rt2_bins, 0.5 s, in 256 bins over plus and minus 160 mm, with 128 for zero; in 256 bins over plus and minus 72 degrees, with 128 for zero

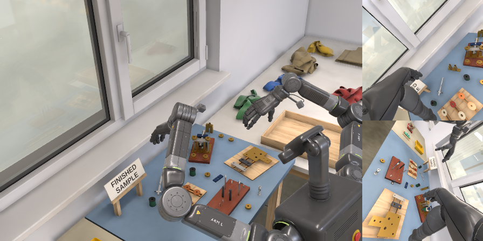R 504 -248 216, 30 -4 -95, 26 97 4, 96, tips 15 -12 123, 21 106 124, 4 106 125, -13 107 122, -28 104 102. L 593 180 268, 0 0 -100, -100 0 0, 96, tips 15 12 123, 21 -106 124, 4 -106 125, -13 -107 122, -28 -104 102. Base. Camera -361 931 1167, 64 -54 -54, -67 -75 -4

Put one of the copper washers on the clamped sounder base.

0 93 115 131 132 152 128 0 128 128 128 128 128 128 128 128 128 128 128 128 128 128 128 128 128 128 128 128 128 0 128 128 128 128 128 128 128 128 128 128 128 128 128 128 128 128 128 128
